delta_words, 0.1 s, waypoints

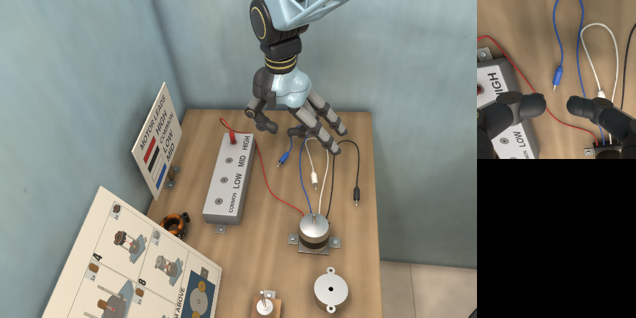R 14 638 644, -3 100 -3, 92 2 -39, 21, tips 0 -23 158, 30 124 157, 0 21 160, -30 125 157. Camera 725, -10 74 67, 99 13 0

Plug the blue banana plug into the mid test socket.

R right 6 down 28 away 1 tipnear 5 cw 11 close 1t500500500i500500500m500500500r500499500
